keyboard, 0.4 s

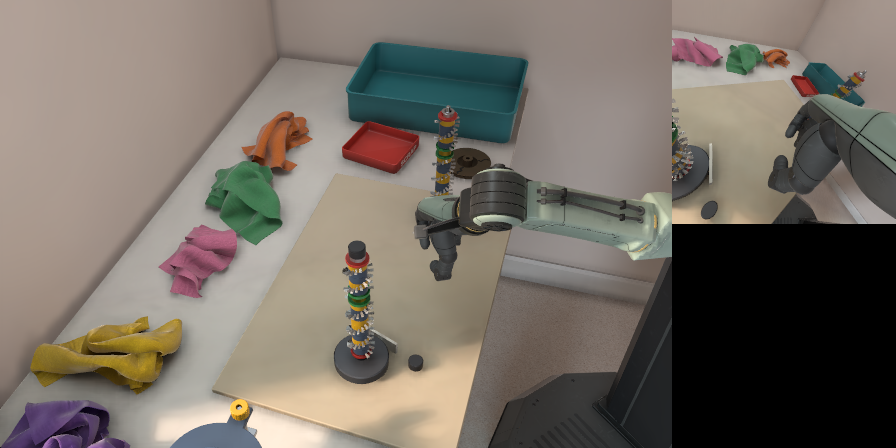R 121 800 767, -10 99 -3, -20 1 98, 21, tips 22 28 129, 22 85 130, 8 52 90, -13 48 80. Camera 960, -3 68 73, 100 5 0

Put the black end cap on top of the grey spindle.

> a18 f61 s65 j2
